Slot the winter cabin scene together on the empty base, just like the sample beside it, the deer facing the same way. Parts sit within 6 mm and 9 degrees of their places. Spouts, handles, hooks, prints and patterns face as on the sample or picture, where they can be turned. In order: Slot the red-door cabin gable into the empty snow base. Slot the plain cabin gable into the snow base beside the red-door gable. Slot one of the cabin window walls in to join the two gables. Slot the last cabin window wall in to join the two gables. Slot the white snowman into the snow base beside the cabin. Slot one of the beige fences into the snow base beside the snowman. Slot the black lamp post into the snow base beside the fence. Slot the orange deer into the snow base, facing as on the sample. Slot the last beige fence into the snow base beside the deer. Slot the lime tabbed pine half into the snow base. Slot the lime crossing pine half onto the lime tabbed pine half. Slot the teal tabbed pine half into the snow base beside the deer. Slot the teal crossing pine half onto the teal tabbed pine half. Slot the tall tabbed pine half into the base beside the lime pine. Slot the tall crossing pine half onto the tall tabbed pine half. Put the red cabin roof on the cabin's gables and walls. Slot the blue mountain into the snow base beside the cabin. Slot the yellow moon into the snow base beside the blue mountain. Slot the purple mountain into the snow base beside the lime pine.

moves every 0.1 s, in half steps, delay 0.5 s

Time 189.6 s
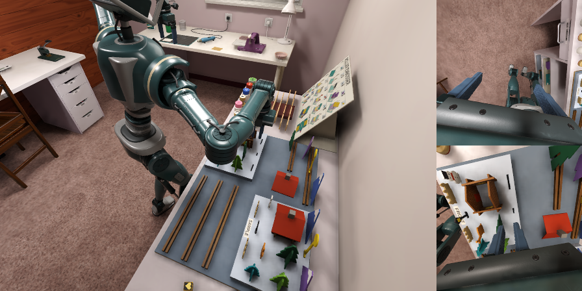C544 R545650422501600500595499470019e508597359 L432603556500600500569500428110e356545559

R594508532499492498500e548478574
R570510523499494498500
R544514515501496497500
R520510506
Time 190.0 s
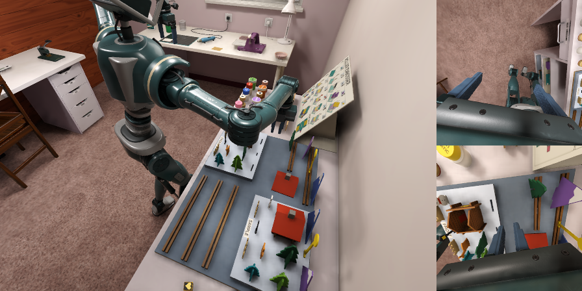C544 R567651431500600500597500477019e523593373 L432603556500600500569500428110e356545559

hold
hold
hold
hold
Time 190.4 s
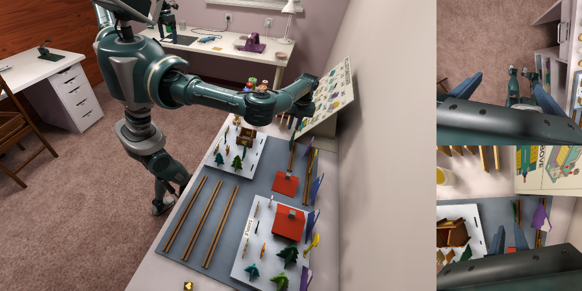C544 R584653437500600500598500482019e531590386 L432603556500600500569500428110e356545559

R500516496
R501532495
R500534496
R499524498501498502500
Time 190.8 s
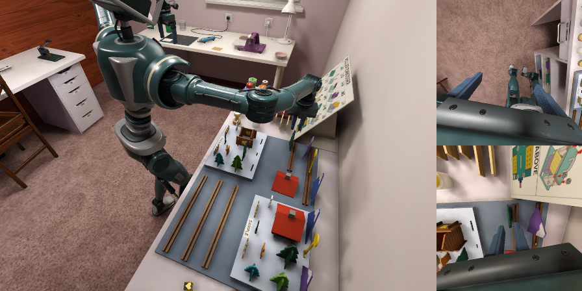C544 R586654437501600501598499482019e531590386 L432603556500600500569500428110e356545559

R498512501
R500504500500500500500
hold
R500500500500500500481
